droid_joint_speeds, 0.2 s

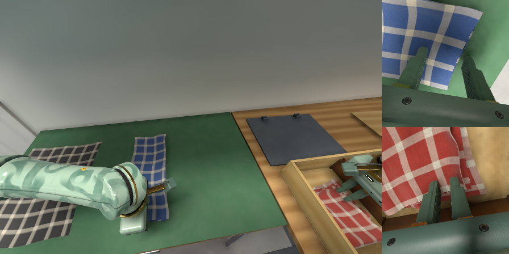R joints 95 113 -104 128 105 -87 -45, 263 -490 41, -1 0 -100, 100 -4 -1, 14. L joints 84 30 -98 135 99 -111 52, 322 90 24, 8 1 -100, -100 1 -8, 48. Torso joints 257. Base. Head -10 46. Camera 180 -15 493, 68 -12 -72, -17 -98 0

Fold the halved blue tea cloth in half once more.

[-0.02, -0.01, -0.09, -0.04, -0.10, 0.12, -0.06, 0.87, -0.05, -0.03, -0.04, -0.04, -0.09, 0.00, 0.00, 0.56, 0.000, 0.000, 0.000, 0.00, 0.00, 0.00]
